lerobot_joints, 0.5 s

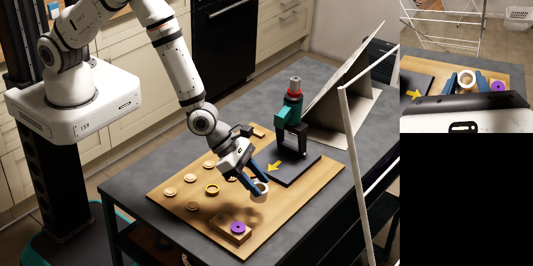R joints -4 43 108 146 17 24, 721 82 116, 66 21 -72, 28 -96 -2, 43. Torso joints 568. Base. Camera 1266 -724 969, -55 60 -58, 74 67 -2
{"j1.pos": -4.0, "j2.pos": 43.4, "j3.pos": 107.6, "j4.pos": 146.2, "j5.pos": 16.7, "j6.pos": 24.4, "grip.pos": 39, "t1.pos": 568.2, "forward.pos": 0.0, "left.pos": 0.0, "turn_left.pos": 0.0}

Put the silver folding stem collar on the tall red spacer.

{"j1.pos": -14.0, "j2.pos": 32.6, "j3.pos": 104.5, "j4.pos": 138.1, "j5.pos": -8.9, "j6.pos": 50.0, "grip.pos": 30, "t1.pos": 568.2, "forward.pos": 0.0, "left.pos": 0.0, "turn_left.pos": 0.0}
